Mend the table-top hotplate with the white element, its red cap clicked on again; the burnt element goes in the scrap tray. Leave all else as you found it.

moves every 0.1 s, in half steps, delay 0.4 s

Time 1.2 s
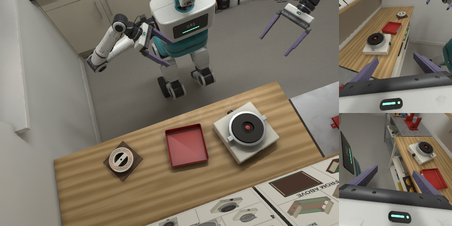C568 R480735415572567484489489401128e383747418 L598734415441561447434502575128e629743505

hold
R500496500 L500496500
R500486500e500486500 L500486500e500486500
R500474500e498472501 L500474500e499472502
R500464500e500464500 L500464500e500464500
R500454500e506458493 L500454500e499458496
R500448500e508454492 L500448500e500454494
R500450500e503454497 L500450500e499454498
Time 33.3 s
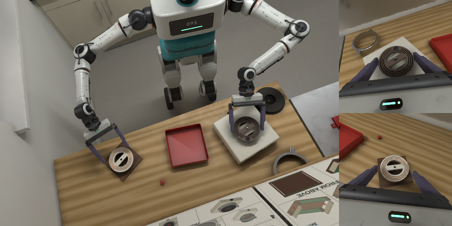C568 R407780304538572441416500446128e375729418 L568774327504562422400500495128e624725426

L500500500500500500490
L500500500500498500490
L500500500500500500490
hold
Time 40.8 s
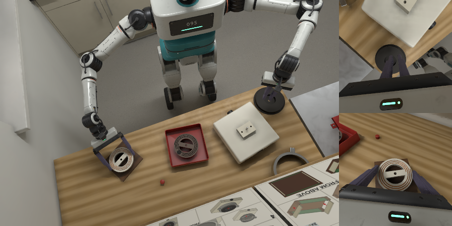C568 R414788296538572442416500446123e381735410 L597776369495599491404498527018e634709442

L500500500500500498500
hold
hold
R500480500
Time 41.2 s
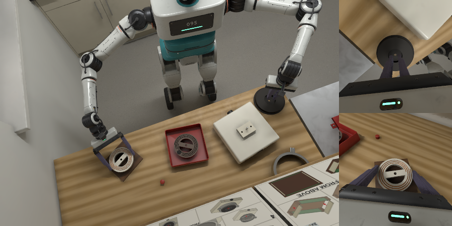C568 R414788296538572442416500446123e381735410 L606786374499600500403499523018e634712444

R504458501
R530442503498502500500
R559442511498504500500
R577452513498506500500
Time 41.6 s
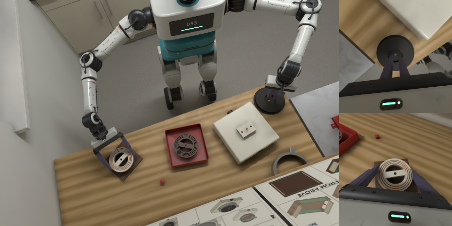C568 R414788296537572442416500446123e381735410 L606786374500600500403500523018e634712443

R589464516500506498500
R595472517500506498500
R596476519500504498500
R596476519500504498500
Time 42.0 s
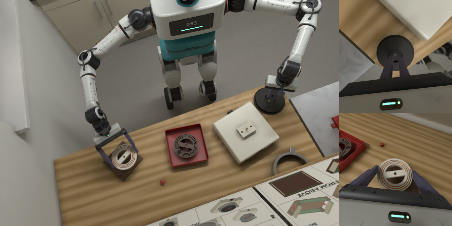C568 R420778297536572441415499447123e380732411 L606786374500600500403500523018e634712443

R596478519500504498500
R596480519500504500500
R596484519500506500500
R596484519498506498500
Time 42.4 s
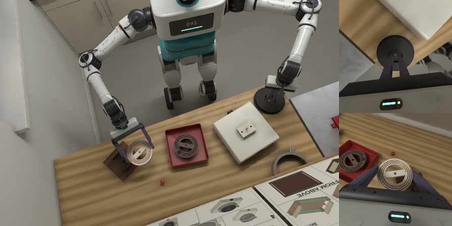C568 R441771301533572439413500451123e382732408 L606786374500600500403500523018e634712443

R596484519500506498500e548506457
R596484519500506500500e557502453
R596486519500504500500
R596488519500504500500
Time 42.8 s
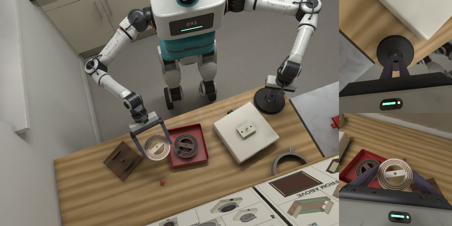C568 R465767306530572438410500456123e389734399 L606786374500600500403500523018e634712443

R596488519500506500500
R596488519498506500500
R596488519498504500500
R596488519500504498500
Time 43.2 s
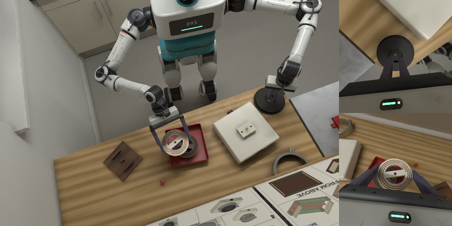C568 R486764310528572437408500460123e402735389 L606786374500600500403500523018e634711443

R596490519500506498500
R596492519500506500500
R598492522500506500500
R598492522498506500500
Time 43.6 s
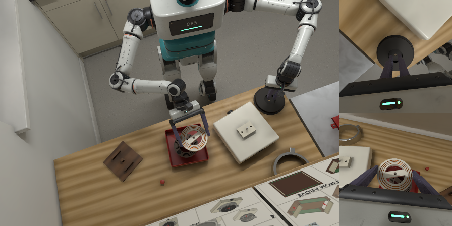C568 R505762314525572435407500464123e420736381 L606786374500600500403500523018e634711443

R596494521498504500500
R596496519498504500500e595476507
R596496519500506498500e594460511
R596498521500506498500e593452517
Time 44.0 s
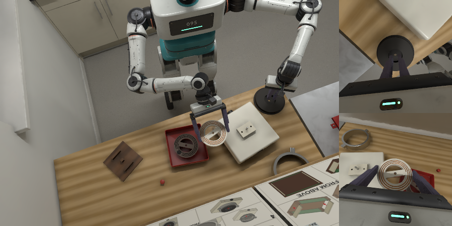C568 R530760319521572434405500469123e442734377 L606786374500600500403500523018e634711443

R594504521e591446522
R580508516498502500500e582458528 L500498500
R561508512498504498500e569480530
R533508507e535496518
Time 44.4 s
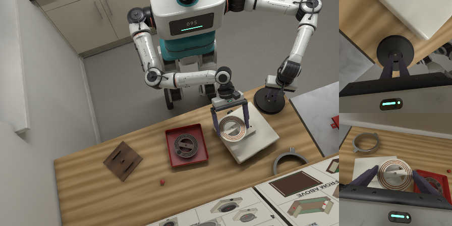C568 R551760323518572433403500474123e464728378 L606786374500600500403500523018e634711443

R510502502
hold
hold
hold
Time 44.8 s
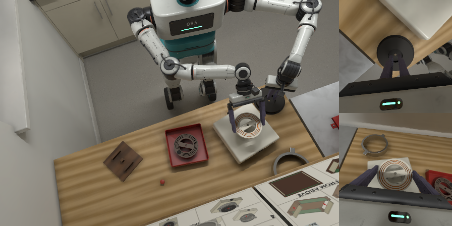C568 R568762327516572432403500477123e482720385 L606786374500600500403500523018e634711443

hold
hold
hold
hold
R496498499 L497500497 B500500501
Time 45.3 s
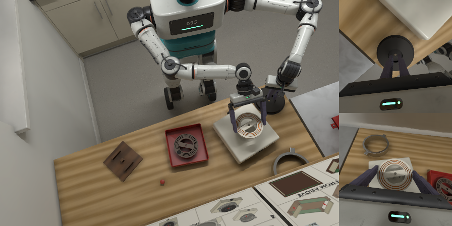C568 R568762327516572432403501477123e483720386 L606786374500600500403500523018e634711443

R490498498500502500500 L493500494500502500500 B500500505
R489498495 L492500492 B500500511
R489498495500502500500 L492500492500502500500 B500500515
R485498494500504500500 L490500491500504500500 B500500516
R480500491500504500500 L487500486500504500500 B500500515
R478500490500504500500 L486500484500504500500 B500500513
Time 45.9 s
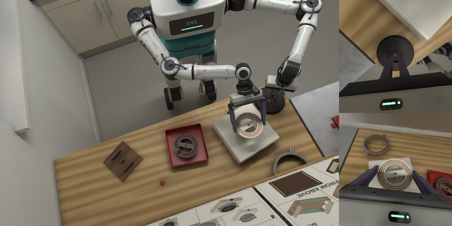C568 R568762327517572432403501477123e483720385 L606786374500600500403500523018e634711443

R478498490500504500500 L485500486500504500500 B500500509
R481498493500504500500 L487500488500504500500
R481498492500504500500 L486500485500504500500
R483498493 L489500488
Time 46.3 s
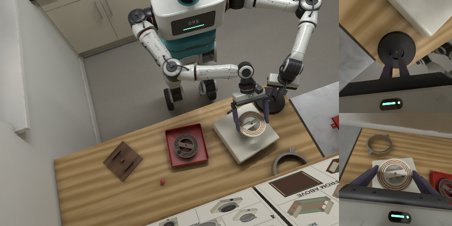C568 R572762329518572433403501474123e485720383 L608786377500600500402500520018e634711447

R489498495500502500500 L494500492500502500500
hold
hold
R500500500
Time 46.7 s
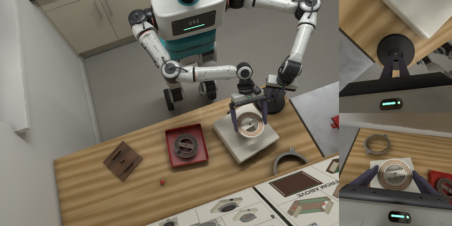C568 R569762327517572433403501476123e483721381 L606786375500600500403500522018e633711445

R500504500
R502510499
R502522499
R502532501
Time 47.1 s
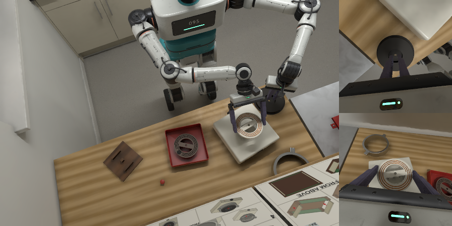C568 R568762327516572433403501477123e482721380 L606786374500600500403500523018e633711444

R500536500
R499536502
R499528502
R500520500
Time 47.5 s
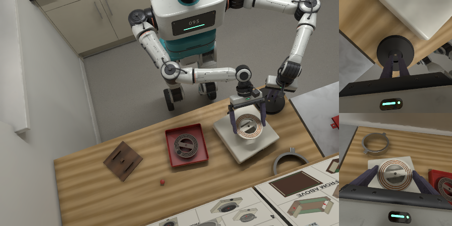C568 R568765327516572433403500477123e483722381 L606786374500600500403500523018e633711444

R500510500
hold
R499502502500500500500
hold
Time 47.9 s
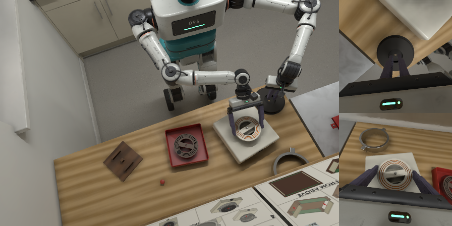C568 R568774327516572433403501477123e483726381 L606786374500600500403500523018e633711444

R500502500500500500510
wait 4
R500500500
hold
hold
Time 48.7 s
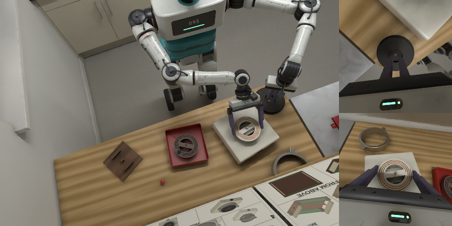C568 R568774327516572432403500477123e483727381 L606786374500600500403500523018e633711444

hold
R499480502
R494460500 L500502500
R467452484498498499500 L500514500
R435456466496496499460 L500528500
R417470455496496499460 L498534499
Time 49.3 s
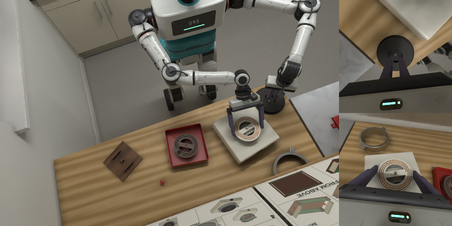C568 R568775327516572432403500477128e483727381 L606786374500600500403500523018e633711444

R410486452496494499460 L498534499500500500527
R408494452496494499500 L500522500
R406500451496496499500 L500508500
R408504452496494499460
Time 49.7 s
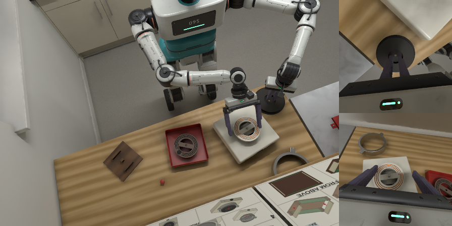C568 R561765323518570431403500475128e474723377 L606789374500600500403500523018e633712443

R408506452496494499460 L500502500
R408508450496496499460
R408510450496496499474
R408512452496494499500
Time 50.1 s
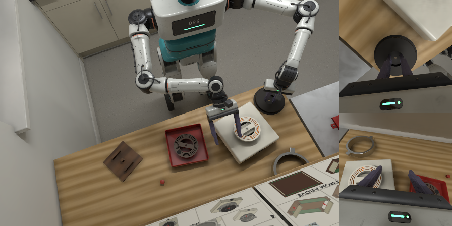C568 R543763314521568430404500472098e452724371 L606794374500600500403500523029e632714443

R410514452496494499500
R410518452496494499500
R408520452496494499500e432500526
R408522452496494499500e440498526
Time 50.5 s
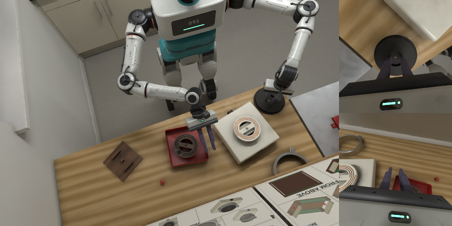C568 R522764303525566429405500468026e431726373 L606794374500600500403500523029e632714443

R410522452495494496500e449500524
R411528455495496496500
R411532455496496499500
R415538456496494499500
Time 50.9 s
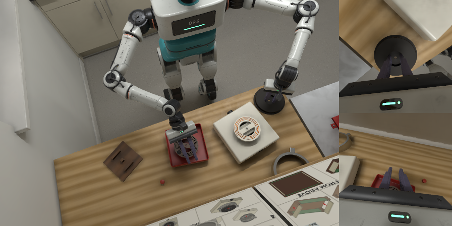C568 R499768291529563428407500462026e415727378 L606794374500600500403500523029e632714443

R419542457496494499500
R433540466496496499500
R451534475496496499500
R475522486
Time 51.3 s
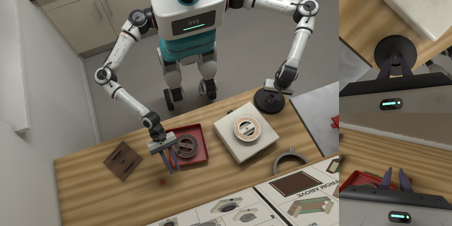C568 R479774280533560427409501459026e405728383 L606794374500600500403500523029e632714443

hold
hold
hold
hold
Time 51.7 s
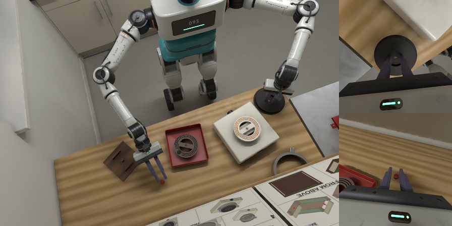C568 R464783272537557427411501455026e402730385 L606794374500600500403500523029e632714443

hold
R502500501
hold
R502502501
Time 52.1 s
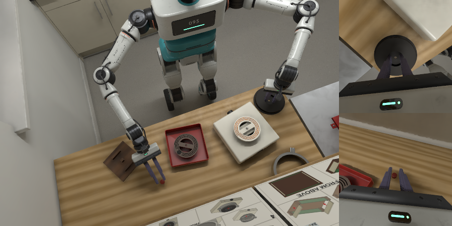C568 R463784272537557427411500455026e402731385 L606794374500600500403500523029e632714443

hold
hold
hold
hold
hold
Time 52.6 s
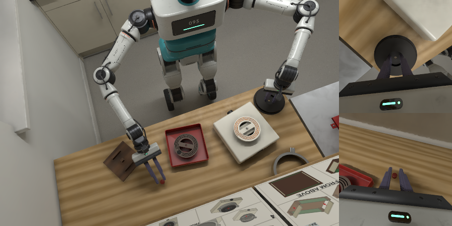C568 R464784272537557427411500455026e402731385 L606794374500600500403500523029e632714443

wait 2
L500490500
L500476500
L499444498
L495416494
R498498501 L491406489498498499500
L486408485
L482412478500498500500
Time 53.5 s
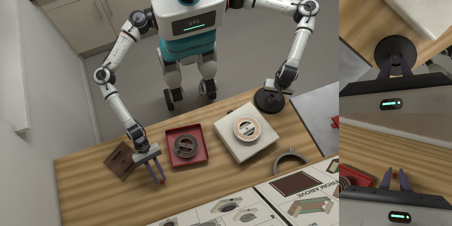C568 R464785272537558427411500455026e402731385 L606793374500600501403500523029e633713443

L474416469500498500500e477462466
L464426460500498500500e467462455
L456438451
L449454445498498499500
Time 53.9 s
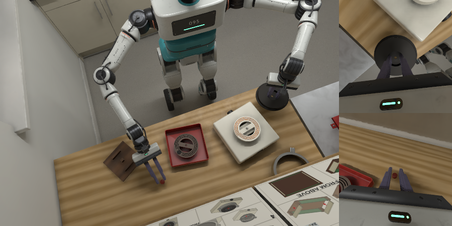C568 R464784272537557427411500455026e402731385 L605778373500600500402500522029e632707442

L445468438498496499500
L442484435
L442496435
L443504437498498499500
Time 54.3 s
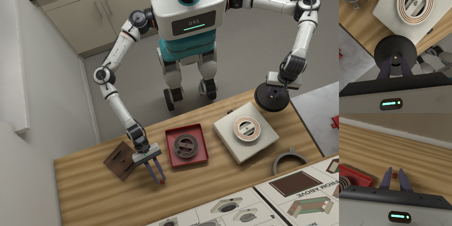C568 R464784272537558427411500455026e402731385 L598762365500600501402500521029e625700432

L443512437
L443518437498498499500
L447522438
L455522449498498499500
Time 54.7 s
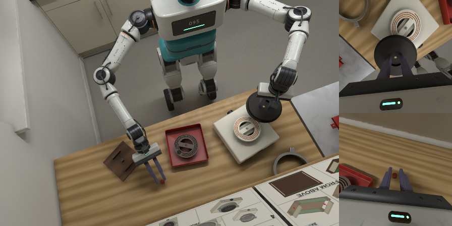C568 R464784272537558427411500455026e402731385 L586757351500600501402499519029e612699418

L466516461
L483506478
hold
hold
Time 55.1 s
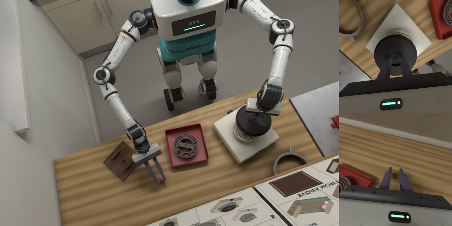C568 R464784272537558427411500455026e402731385 L573762337499600501401499517029e594702406

hold
hold
hold
hold
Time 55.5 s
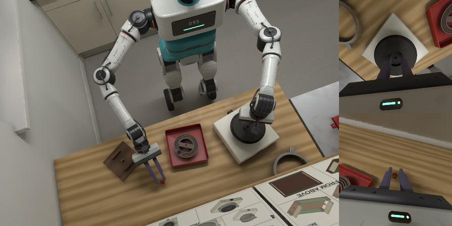C568 R464784272537558427411500455026e402731385 L567766329499600500401499517029e584704403

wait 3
L500504500
L500518500501500498500
L498522499
L498516499
L499504502
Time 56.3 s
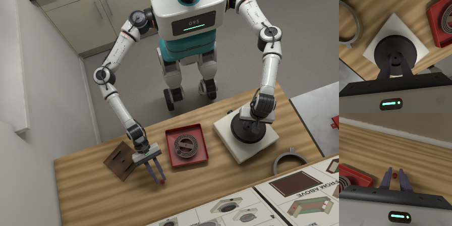C568 R464784272537558427411500455026e402731385 L568766329500600500401500516029e585704403

hold
hold
hold
hold
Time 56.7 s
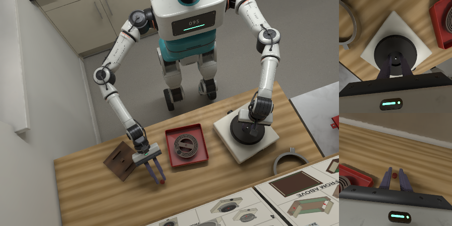C568 R464784272537558427411500455026e402731385 L567771329501600500401500516029e584706402

L500498500500500500489
L500496500
L500494500
hold
hold
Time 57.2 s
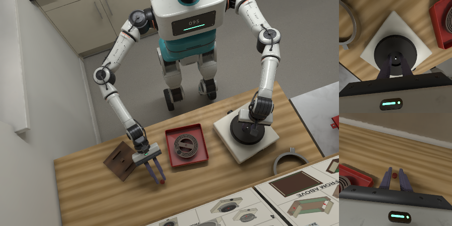C568 R464784272537557427411500455026e402731385 L567771329500600500401500516029e584707402

hold
hold
hold
L499484502
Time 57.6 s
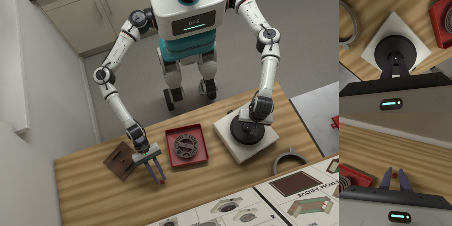C568 R464784272537557427411500455026e402731385 L567770329500600500401500516018e584706402

L504464499498500499500
L534452485483500501500
L564452473469500505522
L587472467464500508500
L594496463464500508500
L594512463464500508500
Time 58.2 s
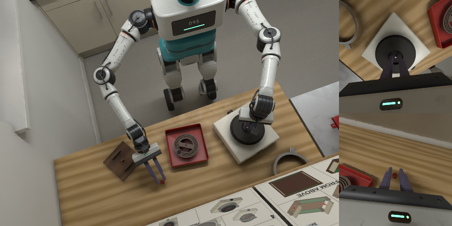C568 R464784272537557427411500455026e402731385 L567768329500600500401500516018e584704402

L596522464463500506500
L594530465463500506500
L589538466462500508500
L583548466462500508500
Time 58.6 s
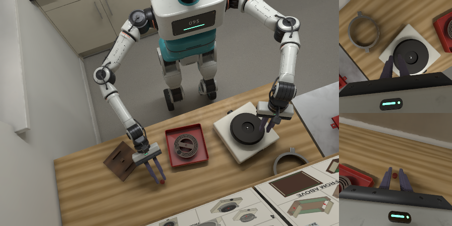C568 R464784272537557427411500455026e402731385 L585760322496597474401500516018e605703412

L578552469463500506500
L559552478469500505500
L538546484476500503500
L519528491485500502500
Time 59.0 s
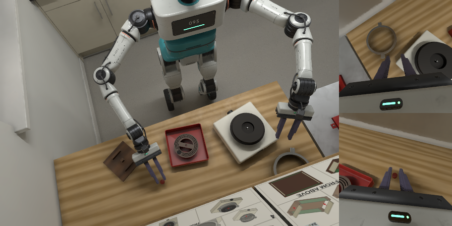C568 R464784272537557427411500455026e402731385 L606767314491585448401500516040e620712424

hold
hold
hold
L498522491
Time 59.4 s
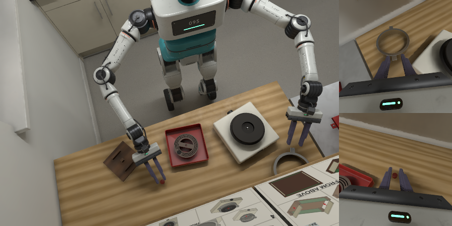C568 R464784272537557427411500455026e402731385 L619778309488571430401500517040e625723431

L497542482
L496550480502498499500
L497544482
L498528487
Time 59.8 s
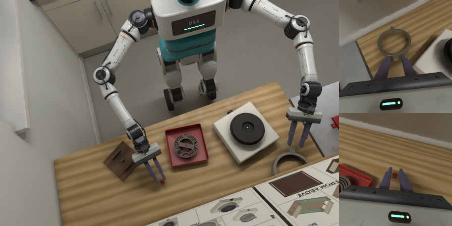C568 R464784272537557427411500455026e402731385 L620779309488569428401500517040e625725432

L500514494
hold
L500500500500500500460
hold
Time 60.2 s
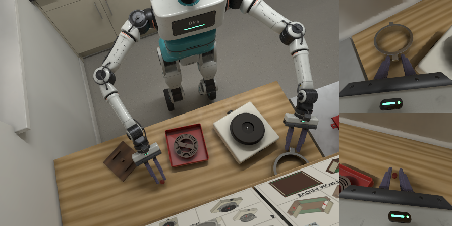C568 R464784272537557427411500455026e402731385 L620789305489570429401500516040e620729427

hold
hold
hold
hold
hold
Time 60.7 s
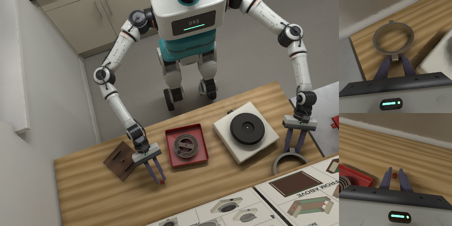C568 R464784272537557427411500455026e402731385 L620791304489569429401500516040e619730426

hold
L500492500
L498480499500502500500
L496450501498514501500
L489424507498526501500
L483410516498532499500
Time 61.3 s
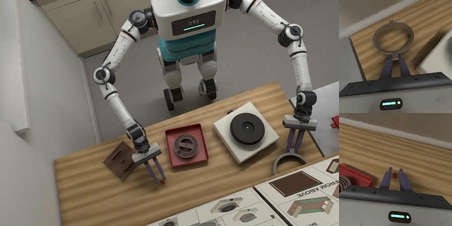C568 R464784272537557427411500455026e402731385 L620791304489569429401500516021e619730426

L477408522498532499500
L469414533498534501500
L462422545499534502500
L452434555499534502500e523472528
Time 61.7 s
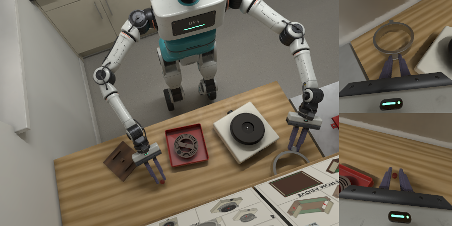C568 R464784272537557427411500455026e402731385 L618781305481570431404500527021e620727426

L446446563499534502500
L441464572500534500500
L438480575499536502500
L437500577499536502500
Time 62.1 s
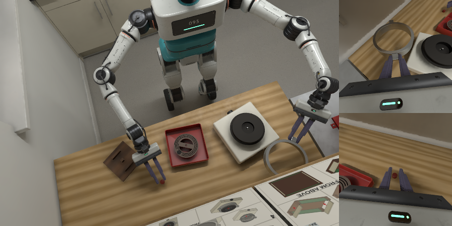C568 R464784272537557427411500455026e402731385 L613764311466569437412500548021e623720428

L442520575499534502500
L455536560501530502500
L470542539501524502500
L484530518
